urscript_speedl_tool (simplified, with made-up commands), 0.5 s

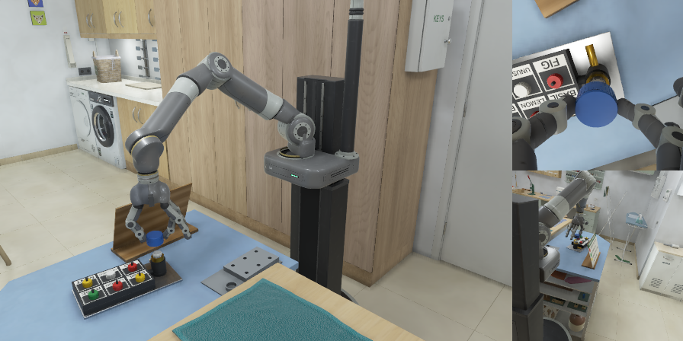R -317 589 1057, 0 100 0, 96 0 30, 42, tips 0 -35 176, 30 94 177, 0 30 178, -30 95 176. Base. Camera 737, -1 34 94, 100 1 0

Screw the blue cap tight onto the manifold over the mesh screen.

speedl(in_tool([0.001, 0.002, 0.021, 0.00, 0.00, -0.02]), a=5)
rq_move(209)
set_thumb([0.000, 0.000, 0.000])
set_index([0.000, 0.000, 0.000])
set_middle([0.000, 0.000, 0.000])
set_ring([0.000, 0.000, 0.000])
set_base([0.000, 0.000, 0.000])
